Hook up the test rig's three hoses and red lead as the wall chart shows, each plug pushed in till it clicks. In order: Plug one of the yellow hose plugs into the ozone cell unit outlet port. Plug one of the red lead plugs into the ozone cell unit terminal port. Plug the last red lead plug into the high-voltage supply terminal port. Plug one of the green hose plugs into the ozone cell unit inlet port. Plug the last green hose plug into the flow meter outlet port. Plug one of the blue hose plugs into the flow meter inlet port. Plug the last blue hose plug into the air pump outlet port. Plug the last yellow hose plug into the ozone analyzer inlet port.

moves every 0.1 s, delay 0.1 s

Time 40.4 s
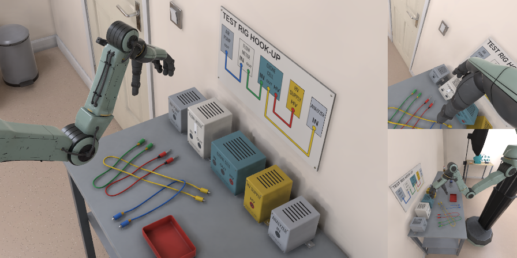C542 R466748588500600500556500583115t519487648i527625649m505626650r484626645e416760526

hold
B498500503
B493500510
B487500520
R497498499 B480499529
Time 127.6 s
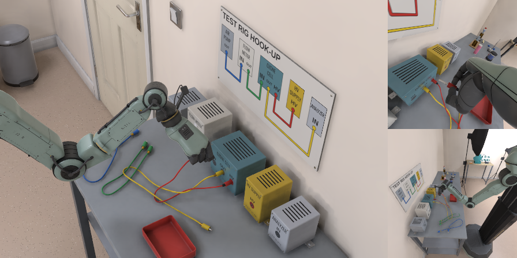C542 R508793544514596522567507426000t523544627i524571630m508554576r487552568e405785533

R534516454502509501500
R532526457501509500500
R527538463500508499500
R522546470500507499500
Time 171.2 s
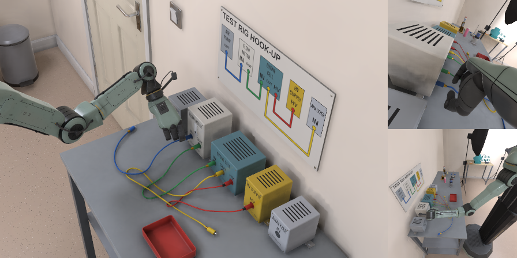C542 R482822605521598506543496410014t522533629i524579630m508553586r486549576e394780564

R444496523502484500500r500499502
R442497523502484500500
R443499523502484500500r500500501
R450508520502484500500
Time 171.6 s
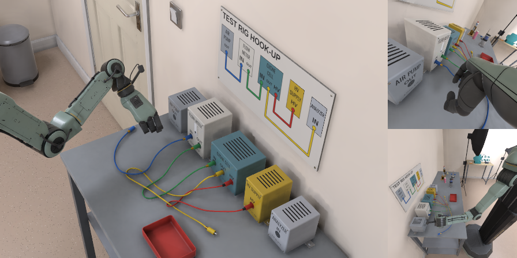C542 R461821614520597513561498420015t522532629i523580630m508553589r486548579e381788559

R459517516502486500500
R471521511501489501500
R481522507501491501500
R490517504501494501500
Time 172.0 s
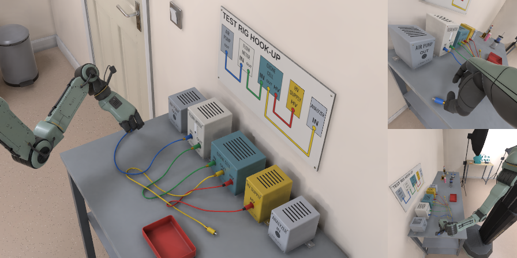C542 R442827622517597519577499436016t522532629i523580630m508553589r486549580e370793551

R495510501500497501500
R498504501500498500500
hold
hold
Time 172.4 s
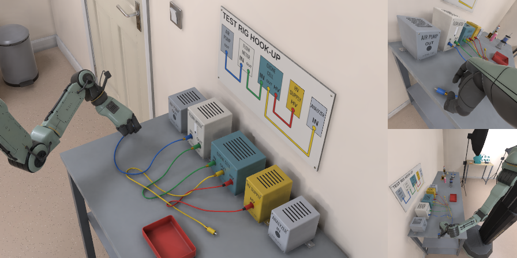C542 R440832623516597520580500440016t522532629i523580630m508553589r486549580e369794549

hold
R501504503500501500500
R503508507
R505510509
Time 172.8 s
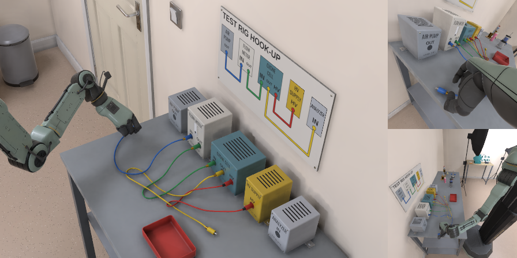C542 R440833624516597520579500439016t522532629i523580630m508553589r486549580e369793551

R506510509t500501500
R505510507
R503510505t501502500i500499501
R501508502t500504500i500496501
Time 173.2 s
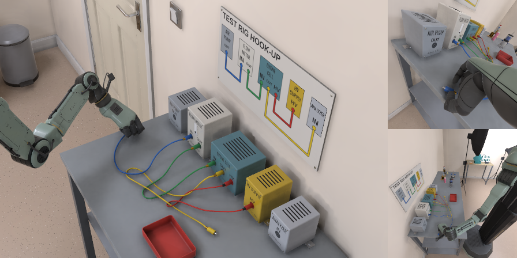C542 R442838627516597520579500439015t522533629i523580630m508553589r486549580e371792554

R500506501t500504499i500496499m500500499r500500499
R500505500t500500499i500499500m500500501r500499500
R500504500t500502500i500497500r500499500
Ri500496501m500500501
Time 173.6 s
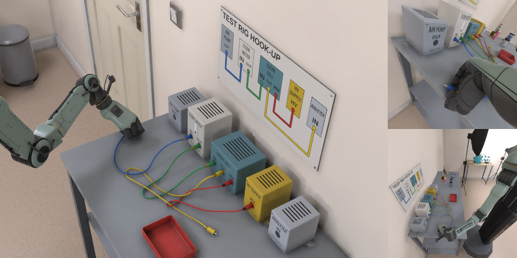C542 R443840628516597520579500439011t522535628i523577630m508552590r486548580e371792553

Rt500503500i501495500
Rt500503500i501495500r500501500
Rt500503500i501495500
Ri500495500
